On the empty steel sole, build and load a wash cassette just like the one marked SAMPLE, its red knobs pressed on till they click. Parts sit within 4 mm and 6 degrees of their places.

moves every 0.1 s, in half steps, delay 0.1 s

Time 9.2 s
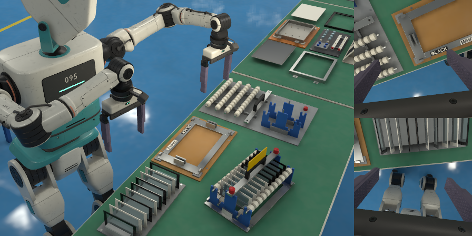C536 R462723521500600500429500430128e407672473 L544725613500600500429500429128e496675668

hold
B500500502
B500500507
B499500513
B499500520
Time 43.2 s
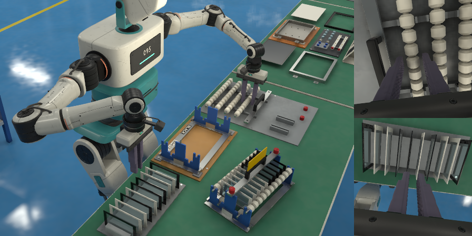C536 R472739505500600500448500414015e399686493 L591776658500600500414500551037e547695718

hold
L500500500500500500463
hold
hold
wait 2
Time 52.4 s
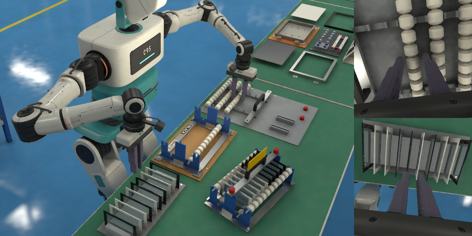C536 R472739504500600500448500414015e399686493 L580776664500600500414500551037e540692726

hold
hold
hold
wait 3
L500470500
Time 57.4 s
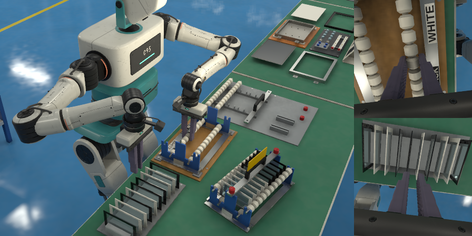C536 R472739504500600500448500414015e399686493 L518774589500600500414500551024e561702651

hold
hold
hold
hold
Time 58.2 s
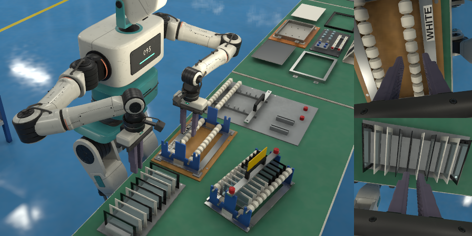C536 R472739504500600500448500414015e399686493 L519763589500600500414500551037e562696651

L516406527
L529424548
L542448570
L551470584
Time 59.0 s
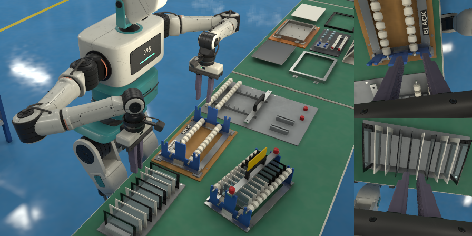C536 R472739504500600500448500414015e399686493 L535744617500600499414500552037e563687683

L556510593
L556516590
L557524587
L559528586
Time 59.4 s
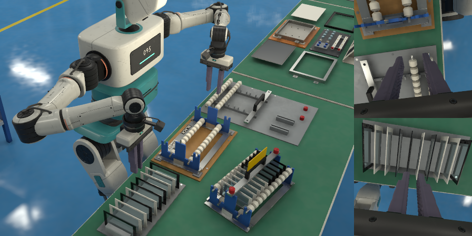C536 R472739504500600500448500414015e399686493 L549748639499600499414500552037e550689714

L559530586
L558532584
L557536583
L556540581
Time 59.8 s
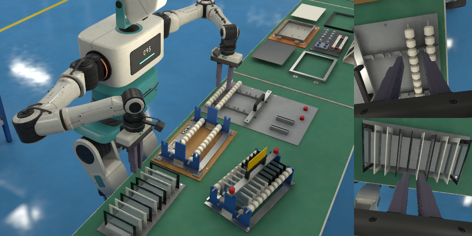C536 R472739504500600500448500414015e399686493 L561754656499600500414500551037e540689726

L548546569
L536550553
L520540530
L508524509
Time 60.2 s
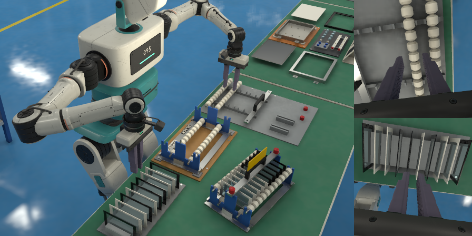C536 R472739504500600500448500414015e399686493 L570764670499600500414499551037e532688733

hold
L500502500
hold
hold
L497518499
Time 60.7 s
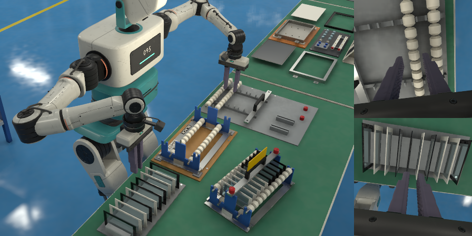C536 R472739504500600500448500414015e399686493 L570766670500600500414500552037e531688733

L496536500
L497540502
L498536501
L500526500
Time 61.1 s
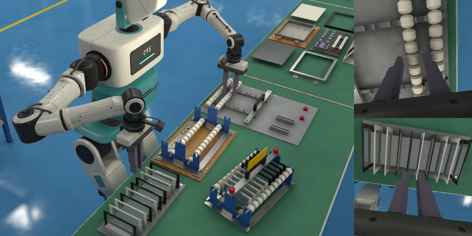C536 R472739504500600500448500414015e399686493 L570773670500600500414500551037e532689733

L502514499
L500506500
hold
hold
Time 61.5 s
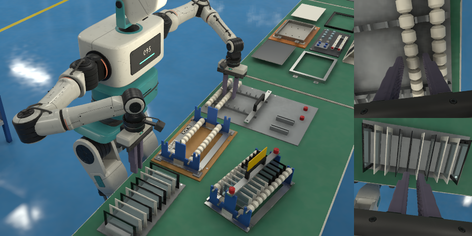C536 R472739504500600500448500414015e399686493 L570776670500600500414500551037e532689732

L499500498500500500463
hold
hold
hold
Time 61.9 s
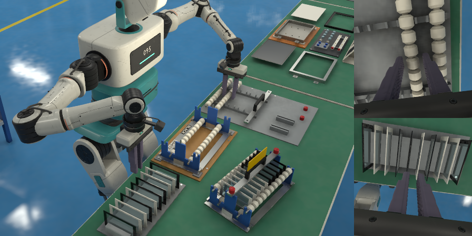C536 R472739504500600500448500414015e399686493 L570776670500600500414500551032e532689732

hold
hold
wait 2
L500470500
L500436500
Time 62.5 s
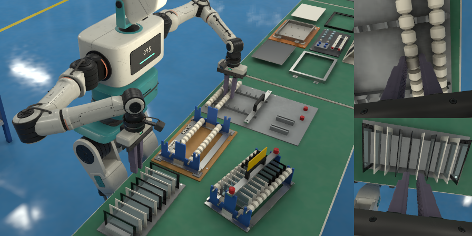C536 R472739504500600500448500414015e399686493 L569776670500600500414499552023e532689732

L500410493
L497400483500500500500
L493404462
L489420439
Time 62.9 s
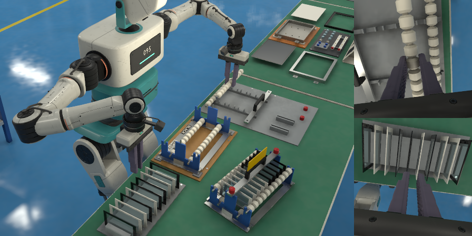C536 R472739505500600500448500414015e399686493 L569753666500600500414501551023e533688732

Re500502500 L486448415e563500446
Re503492501 L482472401e573498431
L481488395e572502422
Re501498502 L482498392e568504415
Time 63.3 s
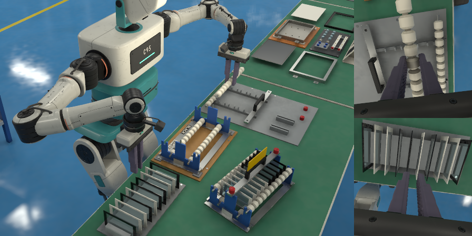C536 R472739504500600500448500414015e399686493 L565746645500600501414500551023e548688717

L482500392
L481498390
L479500391
L479500391
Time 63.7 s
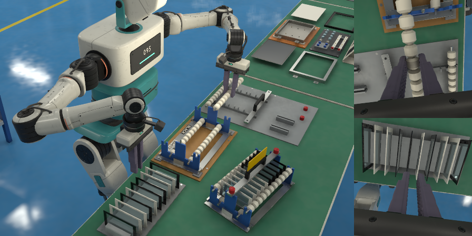C536 R472739504500600500448500414015e399686493 L562745624500600501414499551023e558689701

L476500393e526496396
L469500395e517496396
L464500398e509498399
L458502399e501498397
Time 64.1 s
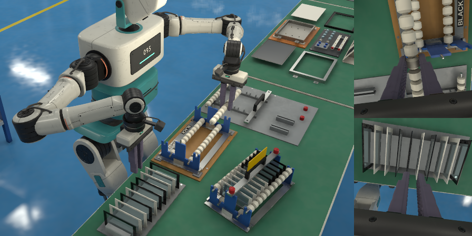C536 R472739504500600500448500414015e399686493 L554746598500600501414499551023e564689671

L451506403e494498401
Re501498502 L448512410
L456526426
L469538449
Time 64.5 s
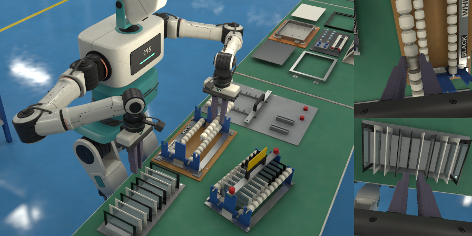C536 R472739504500600500448500414015e399686493 L544749578500600501414500551023e562689650

L485534474
L495522491
L500510500
L501502502
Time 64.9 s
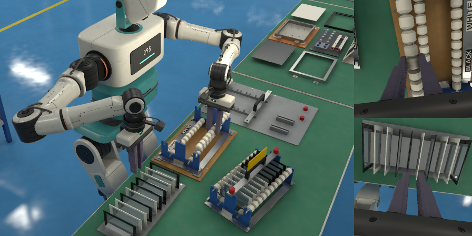C536 R472739504500600500448500414015e399686493 L542755574500600500414500551023e561692647

hold
hold
L500512500
L500526500
L500532500
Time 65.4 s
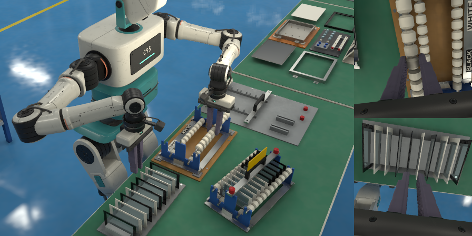C536 R472739504500600500448500414015e399686493 L542756575500600500414500551023e561693647

L500530500
L500524500
L500514500
L500506500
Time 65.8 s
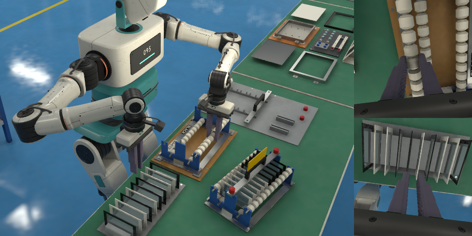C536 R472739504500600500448500414015e399686493 L542763575500600500414500551023e561697647

hold
hold
L500500500500500500514
hold
hold
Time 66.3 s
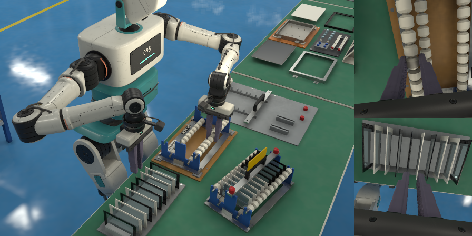C536 R472739504500600500448500414015e399686493 L542763575500600500414500551023e560697647

hold
hold
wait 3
L501472502
L504442507
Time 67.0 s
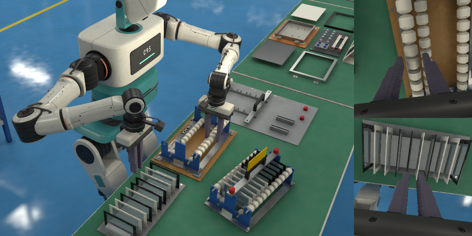C536 R472739504500600500448500414015e399686493 L542761575500600500414500551037e561696647

L515426526
L528426546
L541444569
L549468582
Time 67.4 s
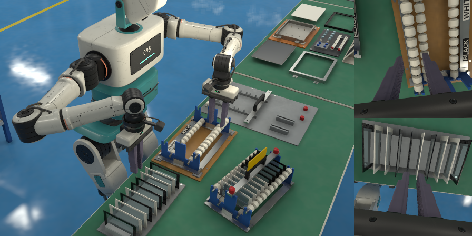C536 R472739504500600500448500414015e399686493 L548746584500600500414500552037e563689657

L554486589e508490595
L556496593e501492599
L554500594
L551502596
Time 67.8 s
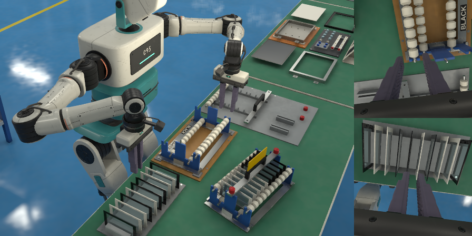C536 R472739504500600500448500414015e399686493 L560744605500600499414501552037e564688679

L538508598
L524514602
L510518606
L498522606
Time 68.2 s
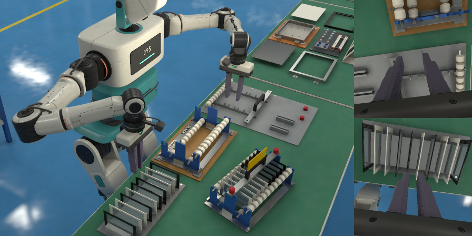C536 R472739504500600500448500414015e399686493 L566747627500600499414500552037e557690702

L493524605
L488526605
L486526604
L485526603
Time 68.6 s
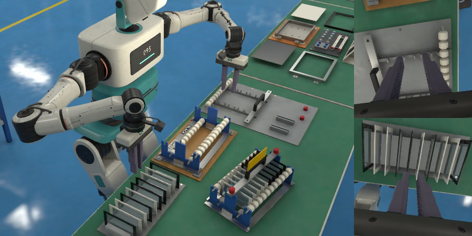C536 R472739504500600500448500414015e399686493 L564752648500600499414501552037e547690718

L486530602
L487534599
L490542585
L491546566
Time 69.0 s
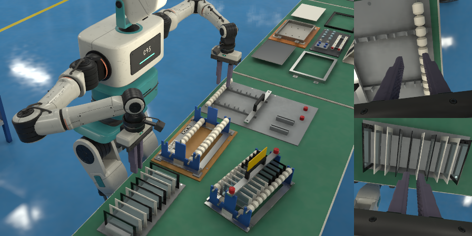C536 R472739505500600500448500414015e399686493 L560760672500600500414500552037e524686737

L495538538
L498524513
L501510502
hold
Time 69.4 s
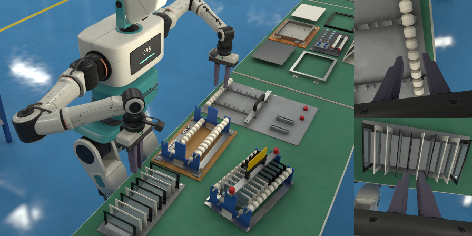C536 R472739504500600500448500414015e399686493 L560766677500600500414500552037e521684739

hold
L499518498
L496536498
L496540498
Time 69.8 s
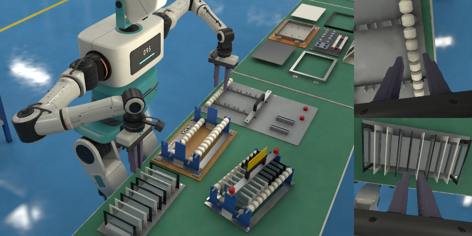C536 R472739504500600500448500414015e399686493 L559770676500600500414500552037e522685739

L499536498
L500526500
L500514500
L500504500
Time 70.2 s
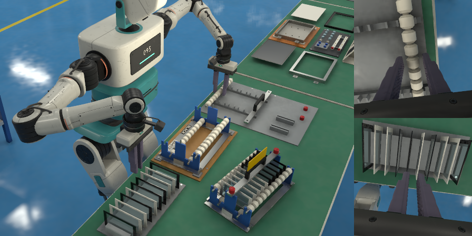C536 R472739504500600500448500414015e399686493 L559776676500600500414500551037e523685738

hold
L500500500500500500463
hold
hold
hold
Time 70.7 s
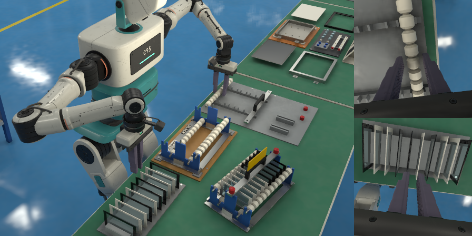C536 R472739504500600500448500414015e399686493 L559776676500600500414500551024e523685738

hold
hold
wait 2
L500472500
L499440498e485500509
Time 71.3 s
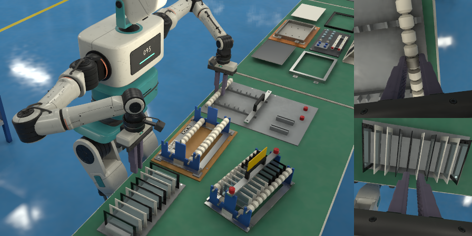C536 R472739504500600500448500414015e399686493 L559775676500600500414500551023e523685738

L497416495e485500507
L493402488e493502504
L483404468
L472418449
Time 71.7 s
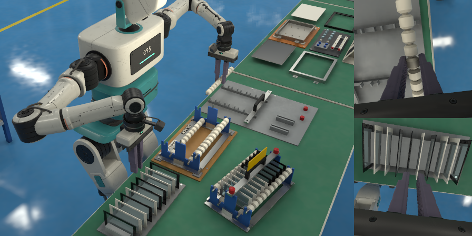C536 R472739505500600500448500414015e399686493 L558756674501600500414501551023e520685740

L462446429
L454470416
L450486409
L449496407
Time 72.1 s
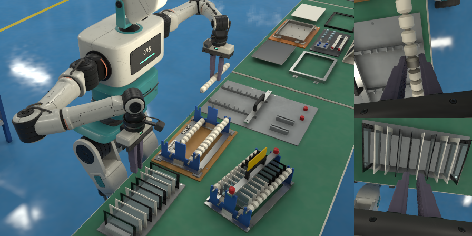C536 R472739504500600500448500414015e399686493 L548745655501600501414500551023e537687729

Re500502500 L448500405e585506412
L448500405e581504402
L450500406e573502388
L449500407
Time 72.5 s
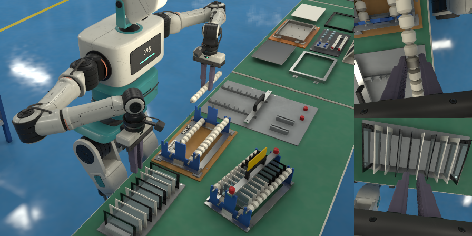C536 R472739504500600500448500414015e399686493 L536746635500600501414500552023e555688706

L448500405
L448500405
L447500408
L445502409
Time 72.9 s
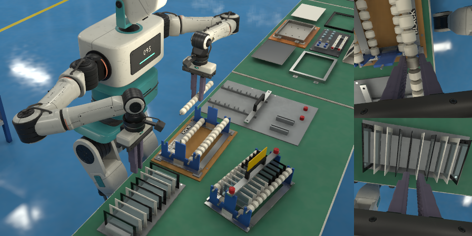C536 R472739504500600500448500414015e399686493 L525746614500600501414500551023e564689676

L445508409
L449514412e490500390
L458526430
L471536452
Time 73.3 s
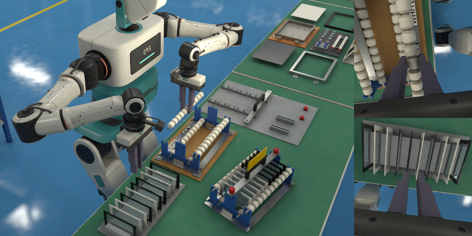C536 R472739504500600500448500414015e399685493 L514749596500600501414500551023e562690652

L486534476
L497522490
L499510498
L501502502
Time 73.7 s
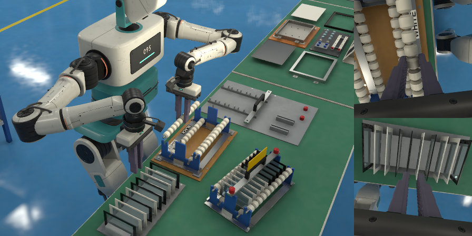C536 R472739505500600500448500414015e399686493 L512755592500600500414500551023e561693648

hold
hold
L500512500
L500526500
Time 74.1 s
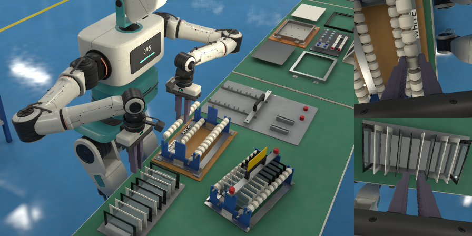C536 R472739504500600500448500414015e399685493 L512756592500600500414500551023e561694649

L500532500
L500530500
L500522500
L500512500
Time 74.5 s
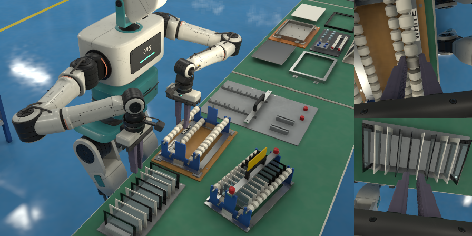C536 R472739504500600500448500414015e399685493 L512762592500600500414500551023e561697649

L500506500
hold
hold
L500500500500500500514
hold
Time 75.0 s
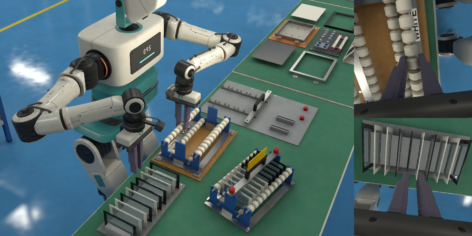C536 R472739504500600500448500414015e399685493 L512763592500600500414500551023e561698649

hold
hold
hold
hold
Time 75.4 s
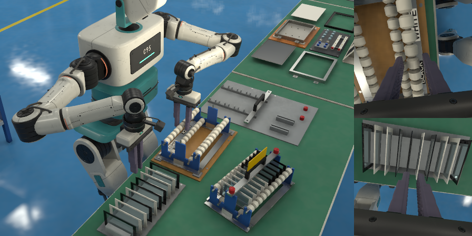C536 R472739504500600500448500414015e399686493 L512763592500600500414500551037e561698649

R517508520 L501474502
R536516541 L504446507
R552524560 L514430524
R561530571 L525428541
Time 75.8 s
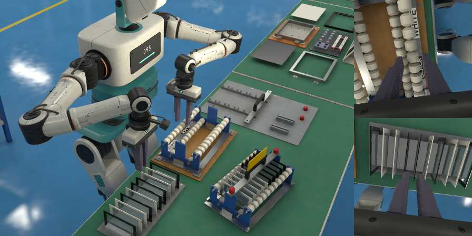C536 R479742512500600500448500414015e408687490 L513753595500600500414500551037e562692652

R564534576e594502485 L537442562
R562538572e594500493 L546464577
R550544561 L552484586e504492615
R537546546 L554494589e493496623
